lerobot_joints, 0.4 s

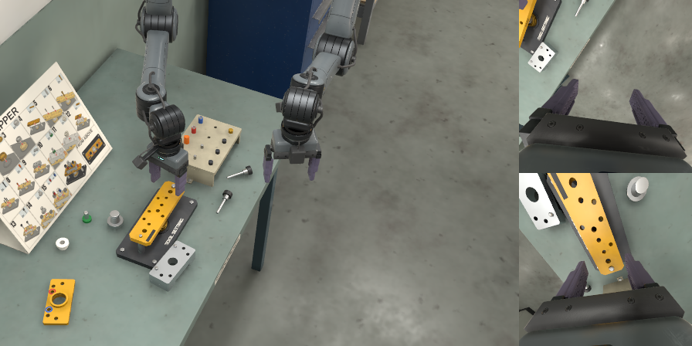R joints -14 -1 7 103 -32 -89 -113, 341 -243 123, 0 0 -100, -66 -75 0, 68. L joints 20 -8 -27 90 6 -111 22, 490 29 293, 0 0 -100, 0 100 0, 94. Torso joints 711. Base. Camera 1592 -303 1461, -68 16 -72, 14 99 8
{"right_j1.pos": -14.0, "right_j2.pos": -1.1, "right_j3.pos": 6.6, "right_j4.pos": 103.4, "right_j5.pos": -32.4, "right_j6.pos": -89.0, "right_j7.pos": -113.1, "right_grip.pos": 72, "left_j1.pos": 20.0, "left_j2.pos": -7.9, "left_j3.pos": -26.7, "left_j4.pos": 90.0, "left_j5.pos": 6.2, "left_j6.pos": -111.5, "left_j7.pos": 21.9, "left_grip.pos": 100, "t1.pos": 710.7, "forward.pos": 0.0, "left.pos": 0.0, "turn_left.pos": 0.0}

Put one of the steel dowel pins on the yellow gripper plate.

{"right_j1.pos": -26.8, "right_j2.pos": 3.1, "right_j3.pos": -4.2, "right_j4.pos": 114.8, "right_j5.pos": -23.5, "right_j6.pos": -87.4, "right_j7.pos": -93.6, "right_grip.pos": 21, "left_j1.pos": 20.0, "left_j2.pos": -7.8, "left_j3.pos": -26.7, "left_j4.pos": 90.1, "left_j5.pos": 6.2, "left_j6.pos": -111.5, "left_j7.pos": 22.0, "left_grip.pos": 100, "t1.pos": 710.7, "forward.pos": 0.0, "left.pos": 0.0, "turn_left.pos": 0.0}
